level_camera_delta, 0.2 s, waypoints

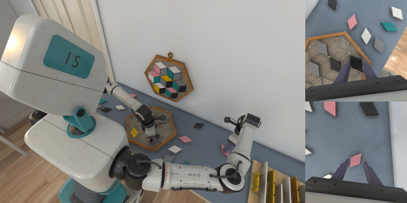R 447 784 382, -1 100 0, 77 0 63, 58. L 22 773 438, 24 97 3, 12 0 -99, 43. Base. Camera 834, 0 72 69, 100 0 0

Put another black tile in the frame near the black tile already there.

R501504499500498499500 L500504499500499500491 B500500500
